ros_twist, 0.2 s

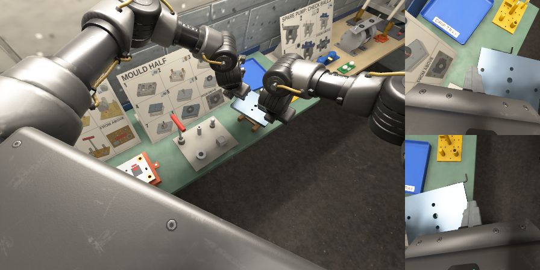R 628 -35 147, 46 -17 -87, -29 -96 3, 0. L 674 132 147, 49 -10 -87, -26 -97 -3, 0. Base. Head 25 58. Camera 115 29 731, 48 22 -85, 42 -91 0

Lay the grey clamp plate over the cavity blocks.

right_twist: {linear: {x: -0.074, y: 0.004, z: 0.123}, angular: {x: -0.02, y: -0.02, z: 0.32}}
right_gripper: {position: 0.000}
left_twist: {linear: {x: -0.117, y: 0.017, z: 0.129}, angular: {x: 0.02, y: 0.02, z: 0.26}}
left_gripper: {position: 0.000}
cmd_vel: {linear: {x: 0.000, y: 0.000}, angular: {z: 0.00}}
head: {pan: 0.00, tilt: 0.00}
